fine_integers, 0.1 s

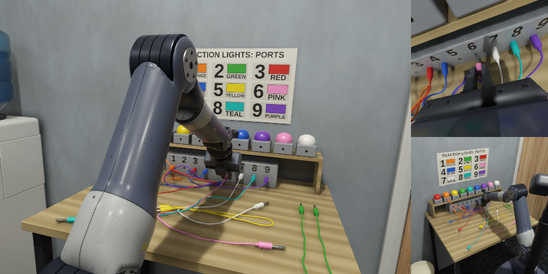R 698 -43 865, 69 -1 -73, -1 -100 0, 13. Base. Camera -175 -219 1175, 94 28 -20, 29 -96 3
69839,-4349,86502,29128,-175,11589,1264,0,0,0

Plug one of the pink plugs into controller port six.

71254,-4402,86537,29115,-168,11607,0,13,-1,-2
